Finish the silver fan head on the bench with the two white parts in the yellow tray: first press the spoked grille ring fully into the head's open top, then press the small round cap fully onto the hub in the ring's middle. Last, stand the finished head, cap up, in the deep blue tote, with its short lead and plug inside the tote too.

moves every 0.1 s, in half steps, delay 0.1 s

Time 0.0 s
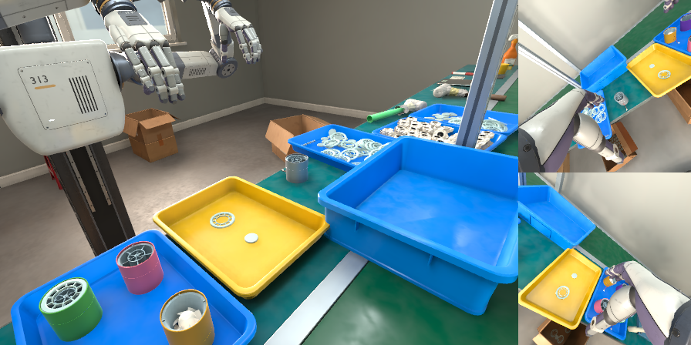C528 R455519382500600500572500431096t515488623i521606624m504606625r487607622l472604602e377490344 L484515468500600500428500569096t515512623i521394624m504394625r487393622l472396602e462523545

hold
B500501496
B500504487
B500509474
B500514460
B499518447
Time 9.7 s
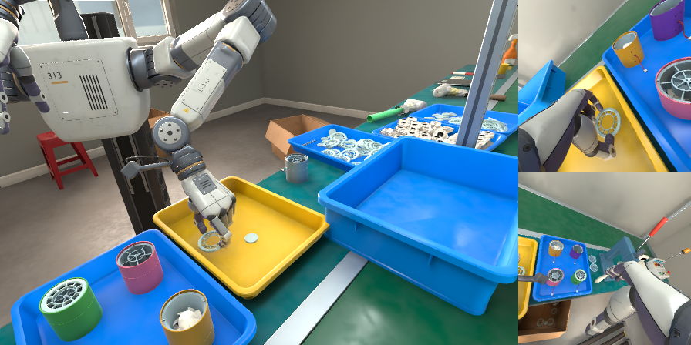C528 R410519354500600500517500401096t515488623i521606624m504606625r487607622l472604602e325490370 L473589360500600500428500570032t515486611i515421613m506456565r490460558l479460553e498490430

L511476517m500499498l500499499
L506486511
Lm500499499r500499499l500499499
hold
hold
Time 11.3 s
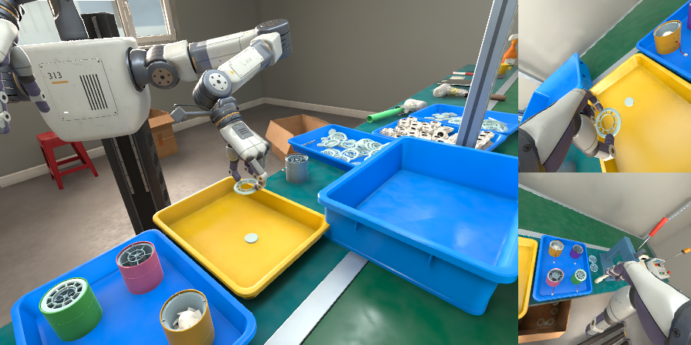C528 R410519354500600500517500401096t515488623i521606624m504606625r487607622l472604602e325490370 L492573387500600499428500570033t515486612i515421613m506455563r489457556l478458551e512518480

L527496537
L535494549
L551494569
L565498586
L568500594
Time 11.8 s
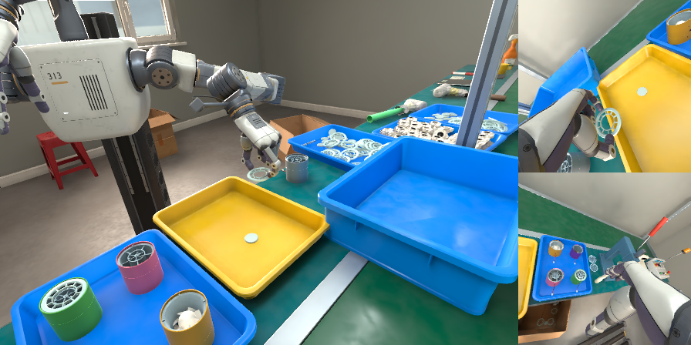C528 R410519354500600500517500401096t515488623i521606624m504606625r487607622l472604602e325490370 L501572399500600500428500570033t515486612i515421613m506455563r489457556l478458551e501551497

L567500592e433558577
L567500592e436542570
L565500589e443530560
L561500584e445536543
L551508569e454532529
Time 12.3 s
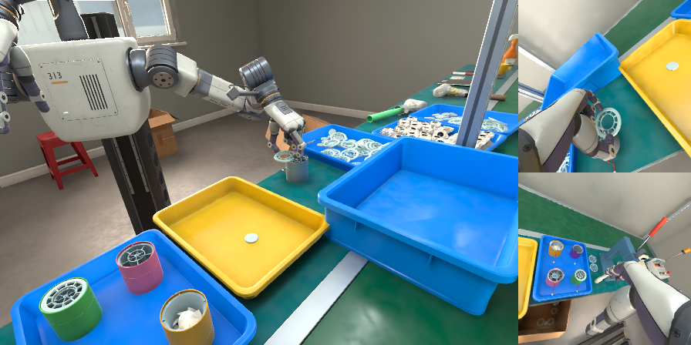C528 R410519354500600500517500401096t515488623i521606624m504606625r487607622l472604602e325490370 L517572422500600500428500570033t515486612i515421613m506455563r489457556l478458551e485563513

L536522546
L518526524
hold
hold
hold
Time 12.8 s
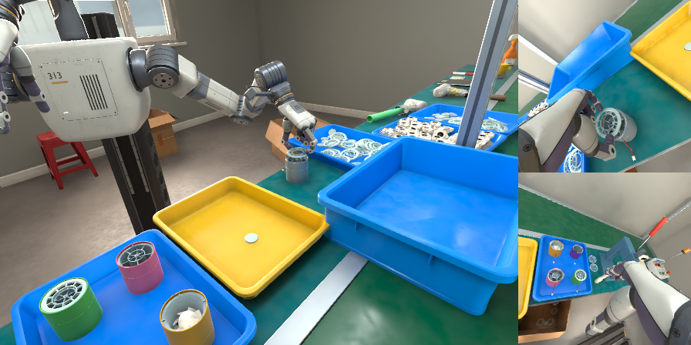C528 R410519354500600500517500401096t515488623i521606624m504606625r487607622l472604602e325490370 L524576431500600500428500570033t515486612i515421613m506455563r489457556l478458551e480566516

hold
L500500500
L497504500498500501500
L493514498495500504500
L492518496492500506500
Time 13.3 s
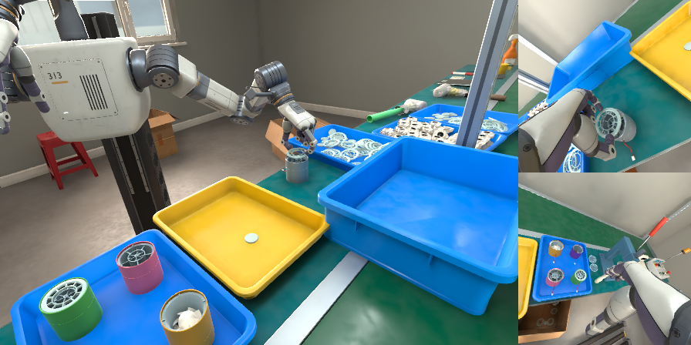C528 R410519354500600500517500401096t515488623i521606624m504606625r487607622l472604602e325490370 L523577430499600499428500570033t515486612i515421613m506455563r489457556l478458551e479567516

L496516498492500509500
L500510500493500508500
L502504503
L502502503
hold
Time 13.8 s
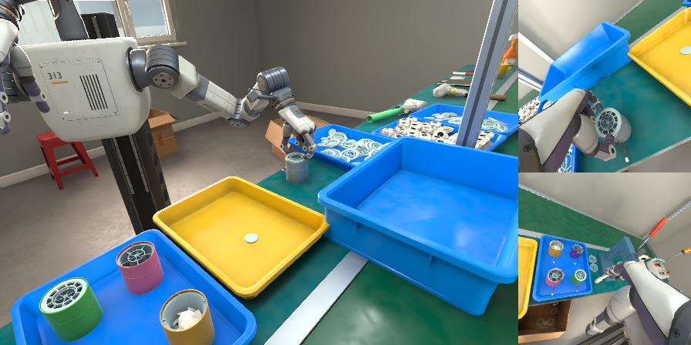C528 R410519354500600500517500401096t515488623i521606624m504606625r487607622l472604602e325490370 L523579430494600494428500570033t515486612i515421613m506455563r489457556l478458551e477569516

L501500502
L501500502502500499500
L500502500505500496500
L499502498505500494500
L499502498505500494500
L499504498505500494500
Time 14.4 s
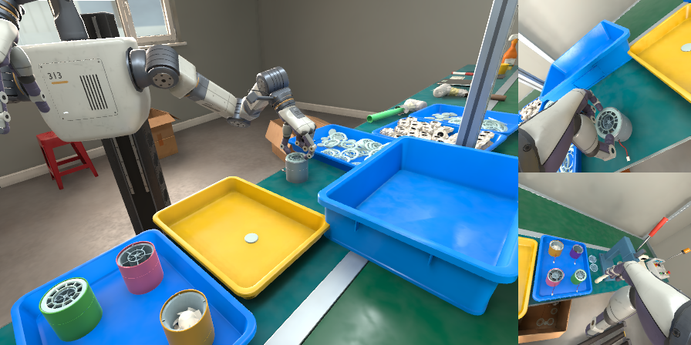C528 R410519354500600500517500401096t515488623i521606624m504606625r487607622l472604602e325490370 L523579430497600497428500570033t515486612i515421613m506455563r489457556l478458551e477568516

L499504498506500495500t500496499i500503499
L499500498t500500501i500501500
L500494500t500502504i500498504
L500492500t500502503
L498488501t500503502i500497503m500501502r500501502l500501501
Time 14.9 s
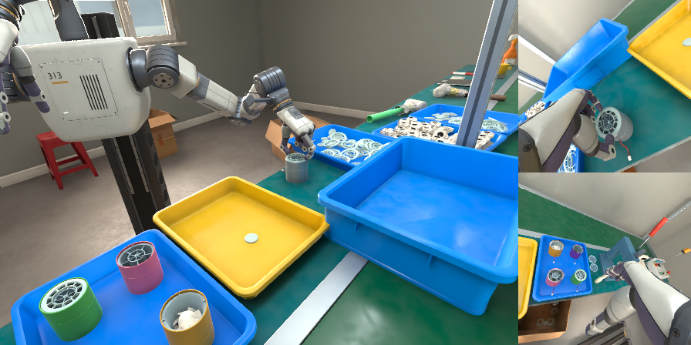C528 R410519354500600500517500401096t515488623i521606624m504606625r487607622l472604602e325490370 L523579430500600500428500570033t515486613i515421613m506455563r489457556l478458551e478567516

L495482504t500503501i500498501m500501506r500502504l500502504
L492480509i500498500r501504505l501503504
L487478515i500498500m500500506r500502506l501502505
L485482517t500501500m500500506r500500504l501500503
L487486513i500499500r500499503l500500503
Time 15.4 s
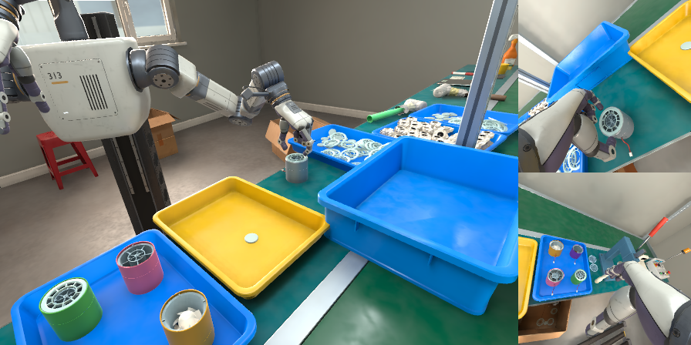C528 R410519354500600500517500401096t515488623i521606624m504606625r487607622l472604602e325490370 L521575432500600500428500570039t515490616i515417616m506456570r490460562l478461556e478567517

L493492508m500500503r500500502l500500503
Lr500500502l500500502
Lr500500502l501500502
hold
hold
Lt504498501i500496501m500500501
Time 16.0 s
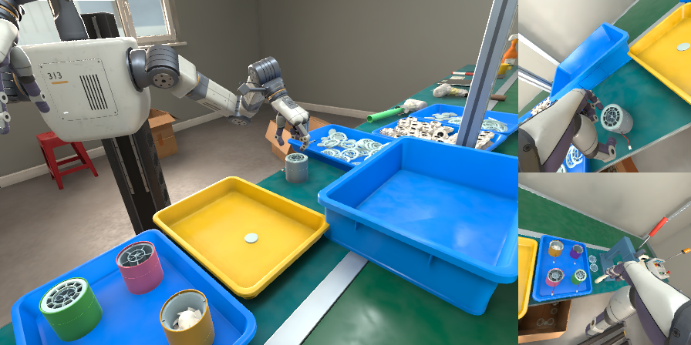C528 R410519354500600500517500401096t515488623i521606624m504606625r487607622l472604602e325490370 L520573434500600500428500570039t515490615i515416616m506456574r490459566l479461560e477567518

Lt529484502i501485501m499501515r500501507l500500501
Lt550463493i504460494m498472546r499493532l499500514
Lt552442478i508455488m497419545r494453553l492479539
Lt527432464i508463484m499398516r494408534l483438538
Lt493437462i508482489m500421487r494408503l481422514
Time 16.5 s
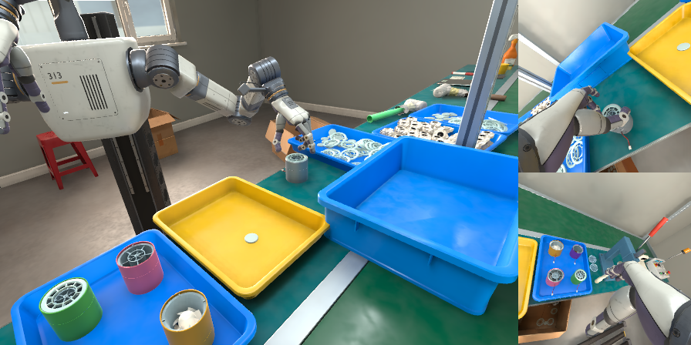C528 R410519354500600500517500401096t515488623i521606624m504606625r487607622l472604602e325490370 L520573434500600500428500570044t575436598i522368607m503387626r487418621l473442599e478567517

Lt482460475i505491492l485441491
Lt486483490i501500500m500492494r499481487l495476487
Lt495504504i494521517m500521513r500505503l498496496
Lt494521513i491555528m500569514r502545517l503520511
Lt483536513i493582521m501597481r505587497l512560507
